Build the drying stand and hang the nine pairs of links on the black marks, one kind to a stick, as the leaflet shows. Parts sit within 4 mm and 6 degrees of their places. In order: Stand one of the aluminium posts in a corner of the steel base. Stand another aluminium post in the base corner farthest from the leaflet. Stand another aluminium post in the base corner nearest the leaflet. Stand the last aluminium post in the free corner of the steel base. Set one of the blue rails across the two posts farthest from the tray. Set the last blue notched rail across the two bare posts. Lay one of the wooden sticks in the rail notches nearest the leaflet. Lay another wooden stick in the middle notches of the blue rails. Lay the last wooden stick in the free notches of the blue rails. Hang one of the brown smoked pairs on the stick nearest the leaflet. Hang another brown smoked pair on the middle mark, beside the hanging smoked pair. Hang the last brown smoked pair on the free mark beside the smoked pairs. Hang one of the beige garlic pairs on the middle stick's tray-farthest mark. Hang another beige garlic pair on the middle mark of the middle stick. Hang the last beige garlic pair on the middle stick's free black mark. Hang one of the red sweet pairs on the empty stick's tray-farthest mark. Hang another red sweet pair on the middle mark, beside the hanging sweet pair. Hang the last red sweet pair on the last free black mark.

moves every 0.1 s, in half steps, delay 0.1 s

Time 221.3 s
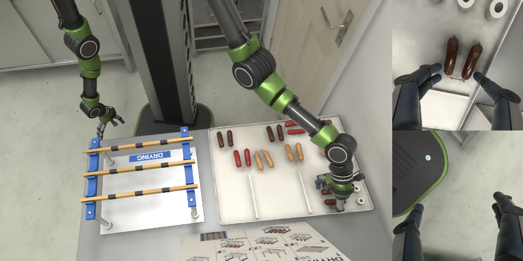C560 R366834451488599488431483430126t500425646i512574647m488574647e380695464 L594754328500600500523500403060t500539645i512462647m488462647e532674404

hold
hold
Lt500496500i500504500m500504500
Lt500495500i500505500m500505500
Lt500495500i500505500m500505500
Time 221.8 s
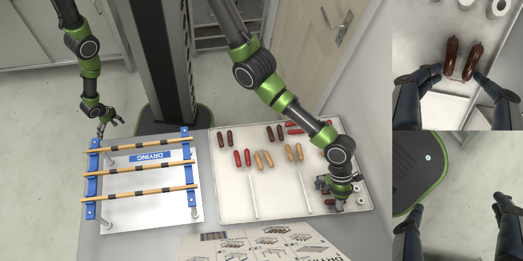C560 R366834451488599488431483430126t500425646i512574647m488574647e380695464 L594754328500600500523500403060t500539645i512462647m488462647e532673404

Lt500499500i500505500m500505500
Lt500499500i500502500m500501500
Lm500499500
L498488502
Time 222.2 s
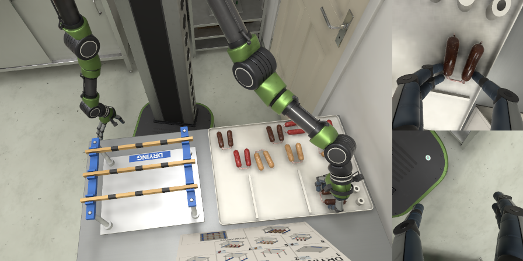C560 R366834451488599488431483430126t500425646i512574647m488574647e380695464 L594754328500600500523500403052t500536646i512466647m488468647e532673404

L500448502
L498400500500502500500
L492362500500514500500
L480352502500530500500
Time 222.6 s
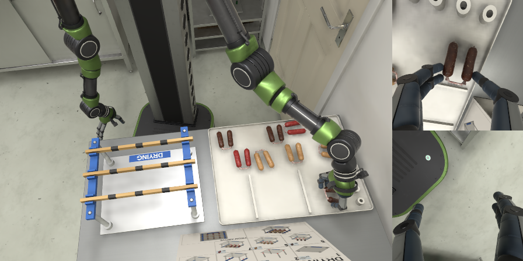C560 R366834451488599488431483430126t500425646i512574647m488574647e380695464 L594744328500600500523500403053t500536646i512466647m488466647e531675406

L456366501500552500500t500498500m500501500
L434390501502570502500
L416414498502582502500
L410428498502586504500
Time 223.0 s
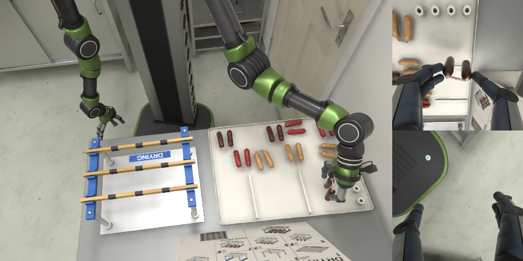C560 R366834451488599488431483430126t500425646i512574647m488574647e380695464 L586723328500600500492500400052t500535646i512466647m488467647e528677407

L408442496500586504500
L410448496500588504500
L412456496502588502500
L414460496500588502500
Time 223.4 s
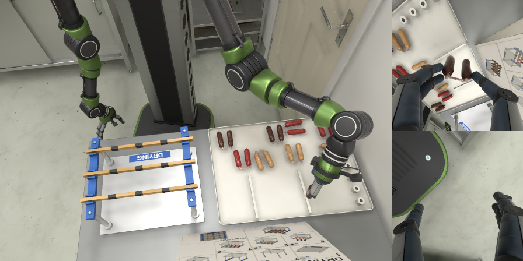C560 R366834451488599488431483430126t500425646i512574647m488574647e380695464 L571713327500600501444500417052t500535646i512466647m488467647e526677405

L412462490492584496500
L412462482482578492500
L407462474468572485500
L405464468458568479500
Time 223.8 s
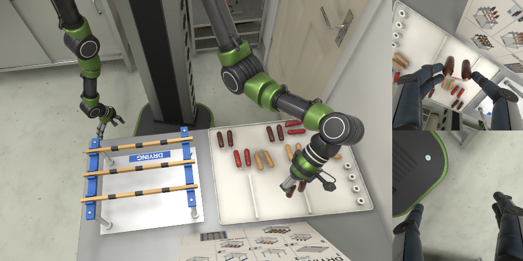C560 R366834451488599488431483430126t500425646i512574647m488574647e380695464 L557707324503600494412500453052t500535646i512466647m488467647e523677402

L405468466453564473500
L407470466455564467500
L413472470459564461500
L419476472461564457500
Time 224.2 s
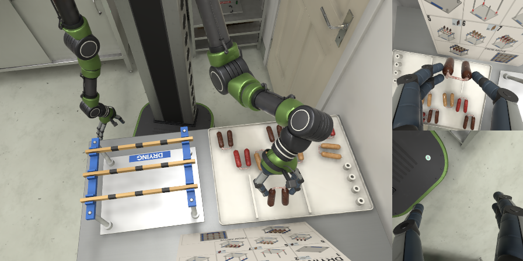C560 R366835451488599488431483430126t500425646i512574647m488574647e380695464 L543702318511594469401506485052t500535646i512466647m488467647e514682406

L427478478465562453500
L434482483469560451500
L440484489475560447500
L446486493479560444500
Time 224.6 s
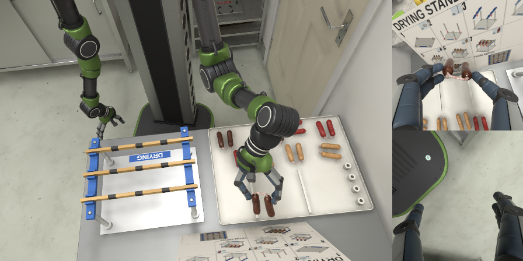C560 R366835451488599488431483430126t500425646i512574647m488574647e380695464 L530698313519581444407534518052t500535646i512466647m488467647e505686411

L452486497481558440500
L456488503485558438500
L458488505489556436500
L462488509493556436500
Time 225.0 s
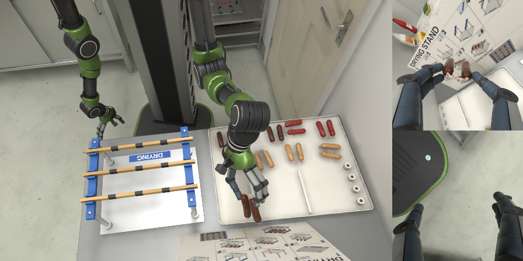C560 R366835451488599488431483430126t500425646i512574647m488574647e380695464 L521695311522564427441568542052t500535646i512466647m488467647e499689417

L462490511499556436500
L464490513505556436500
L464492515509556436500
L464492517513556436500
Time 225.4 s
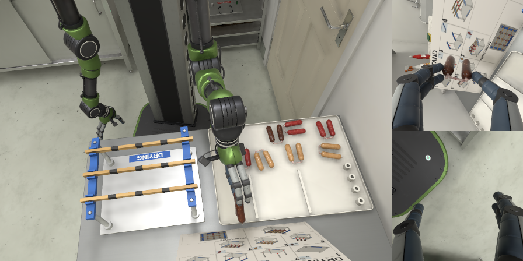C560 R366835451488599488431483430126t500425646i512574647m488574647e380695464 L514694313519556419487583554052t500535646i512466647m488467647e495691421

L464492519517554436500
L462492519519554438500
L460490521523554437500
L456490523527552439500
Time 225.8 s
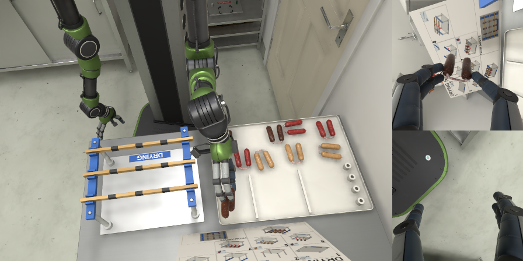C560 R366835451488599488431483430126t500425646i512574647m488574647e380695464 L509693315514557419531575559052t500535646i512466647m488467647e491692424

L453490525531552439500
L447492525535552441500
L441492527537552443500
L435490525541554447500
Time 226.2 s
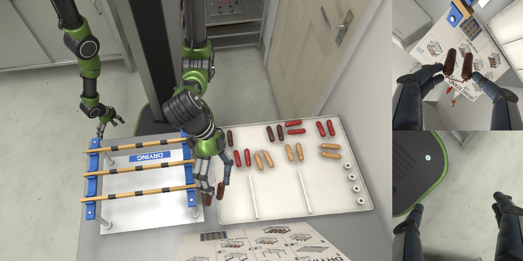C560 R366835451488599488431483430126t500425646i512574647m488574647e380695464 L499691320511568428575542551052t500535646i512466647m488467647e488692424

L428488520543556451500
L422486510545558457500
L414484502545560463500
L408484498547564471500
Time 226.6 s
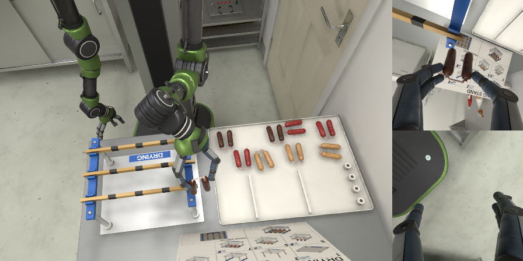C560 R366835451488599488431483430126t500425646i512574647m488574647e380695464 L487690323511582443596506528052t500535646i512466647m488467647e483691420

L400482494548568479500
L396482494546570487500
L392484492544572493500
L390486494544574497500
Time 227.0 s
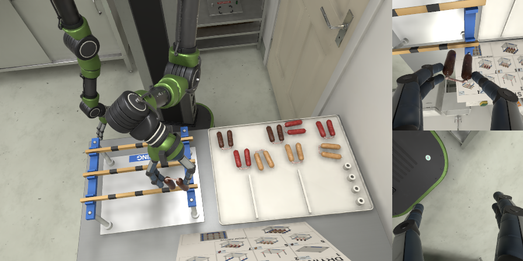C560 R366835451488599488431483430126t500425646i512574647m488574647e380695464 L471688322505593462599492493052t500535646i512466647m488467647e477686411

L390488492542574501500
L390488492538576503500
L392492494526578501500
L396494496512582502500
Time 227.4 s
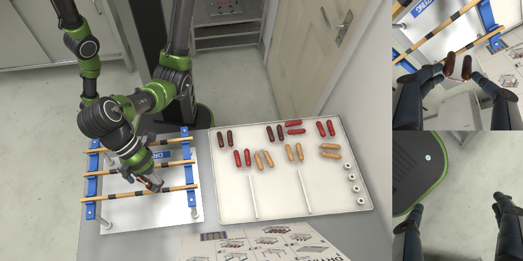C560 R366835451488599488431483430126t500425646i512574647m488574647e380695464 L449686321494599490583500444052t500535646i512466647m488467647e469680401

L400500498502578502500
L404504498498572504500
L414512498498562504500
L426518500498552502500
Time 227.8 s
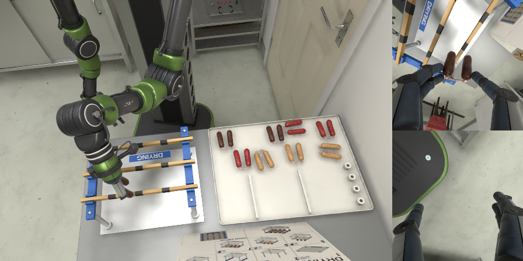C560 R366835451488599488430483430126t500425646i512574647m488574647e380695464 L432686320491600497550502413052t500535646i512466647m488467647e464678400

L446524499498540502500
L466524501498528502500
L484518502
L496508502500506502500
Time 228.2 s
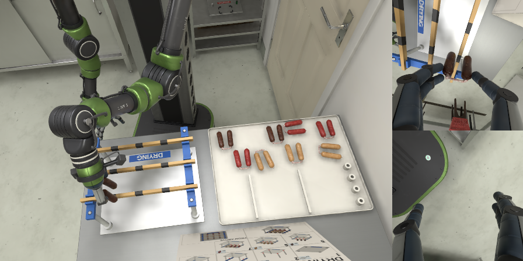C560 R366835451488599488430483430126t500425646i512574647m488574647e380695464 L423690319490600499528502404052t500535646i512466647m488467647e462678400

L502502502500502502500
hold
L502498502
hold
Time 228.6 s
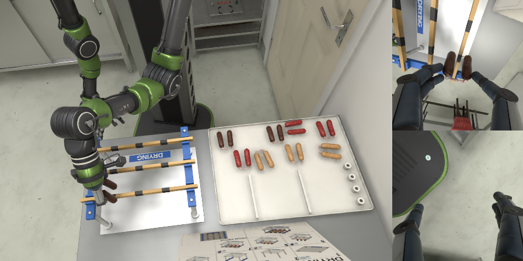C560 R366835451488599488430483430126t500425646i512574647m488574647e380695464 L422691319489599499527502404052t500535646i512466647m488467647e462678401

hold
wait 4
L504500500
L506500500
hold
